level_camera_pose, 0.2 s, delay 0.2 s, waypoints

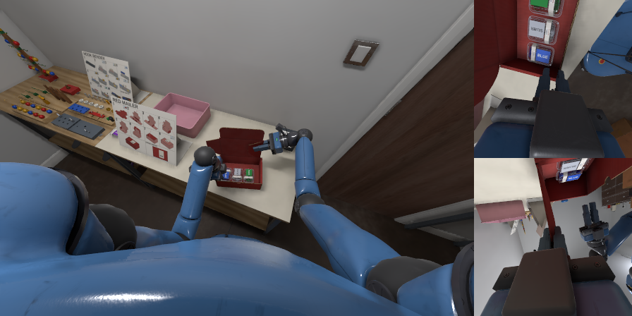R 94 634 467, -93 38 1, -1 0 -100, 9. L -78 682 340, 15 97 17, -6 18 -98, 16. Base. Camera 809, 0 84 54, 100 0 0
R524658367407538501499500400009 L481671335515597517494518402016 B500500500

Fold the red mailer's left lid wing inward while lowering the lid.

R523658367407538502498500400004 L461663345537590524502525403009
